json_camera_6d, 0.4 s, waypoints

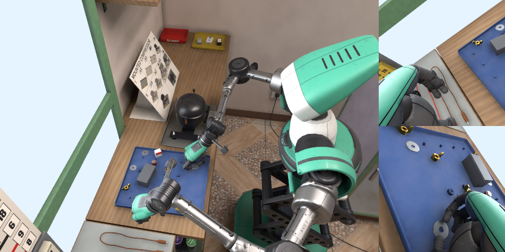R 23 183 1270, 0 69 73, -89 33 -31, 13, tips 17 27 106, 18 66 107, 6 44 67, -10 40 59, -21 40 54. L -112 272 906, 22 60 77, 95 3 -30, 40, tips 15 -19 124, 24 -74 125, 7 -74 125, -10 -40 66, -21 -39 60. Base. Camera 1848, 0 -69 -73
{"right": {"position": [0.023, 0.183, 1.270], "rotation": [0.452, 0.648, -0.613, -0.892, 0.331, -0.308], "gripper": 0.013, "thumb": [0.017, 0.027, 0.106], "index": [0.018, 0.066, 0.107], "middle": [0.006, 0.044, 0.067], "ring": [-0.010, 0.040, 0.059], "little": [-0.021, 0.040, 0.054]}, "left": {"position": [-0.112, 0.272, 0.906], "rotation": [0.203, -0.797, 0.569, 0.954, 0.030, -0.298], "gripper": 0.040, "thumb": [0.015, -0.019, 0.124], "index": [0.024, -0.074, 0.125], "middle": [0.007, -0.074, 0.125], "ring": [-0.010, -0.040, 0.066], "little": [-0.021, -0.039, 0.060]}, "base": [0.000, 0.000, 0.000]}

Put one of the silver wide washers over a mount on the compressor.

{"right": {"position": [0.022, 0.157, 1.255], "rotation": [0.465, 0.643, -0.608, -0.885, 0.342, -0.314], "gripper": 0.000, "thumb": [0.017, 0.031, 0.105], "index": [0.018, 0.062, 0.106], "middle": [0.006, 0.044, 0.064], "ring": [-0.010, 0.041, 0.058], "little": [-0.021, 0.041, 0.053]}, "left": {"position": [-0.112, 0.272, 0.906], "rotation": [0.203, -0.797, 0.569, 0.954, 0.030, -0.298], "gripper": 0.039, "thumb": [0.015, -0.019, 0.125], "index": [0.024, -0.074, 0.125], "middle": [0.007, -0.074, 0.125], "ring": [-0.010, -0.041, 0.066], "little": [-0.021, -0.039, 0.060]}, "base": [0.000, 0.000, 0.000]}
